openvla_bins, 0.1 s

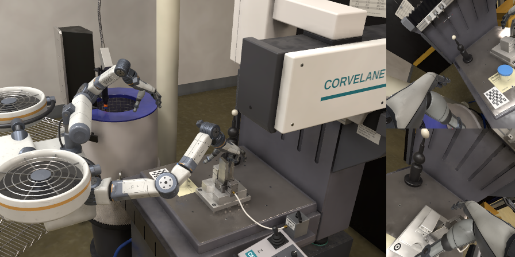R 136 149 1774, -5 87 49, 87 -21 46, 96, tips 55 -30 108, 23 108 122, 4 131 117, -11 43 56, -22 41 51. L -205 -95 1942, -4 89 46, -87 19 -45, 96, tips 15 12 123, 21 -106 124, 4 -106 125, -13 -107 122, -28 -104 102. Camera 1118, 4 -89 -46

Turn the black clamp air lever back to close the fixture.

129 121 123 128 128 128 255 131 128 126 128 131 127 128 130 127 128 128 128 128 128 128 128 128 128 128 128 128 255 128 128 128 128 128 128 128 128 128 128 128 128 128 128 128
